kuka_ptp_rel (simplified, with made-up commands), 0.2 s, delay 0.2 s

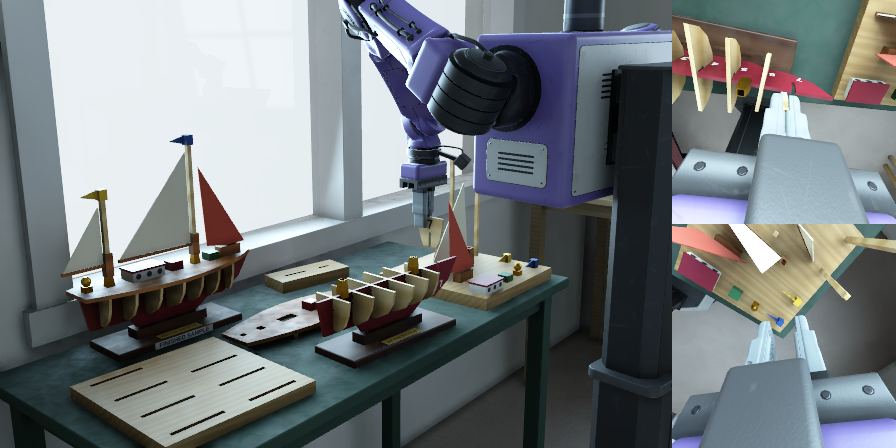R joints 111 63 60 94 -53 -94 1, 524 -368 281, 0 0 -100, 81 -58 0, 24. L joints 121 -7 45 94 -37 -55 90, 424 -46 216, 0 1 -100, 5 -100 -1, 5. Torso joints 832. Base. Camera -640 1109 598, 74 -63 -24, -66 -75 -2

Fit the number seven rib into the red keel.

R: PTP_REL {A1 -0.06, A2 0.07, A3 -0.01, A4 0.01, A5 -0.08, A6 0.10, A7 -0.09}
L: PTP_REL {A1 -0.25, A2 -0.29, A3 -0.19, A4 -0.25, A5 -0.07, A6 0.21, A7 -0.02}
L: GRIP(0.0)
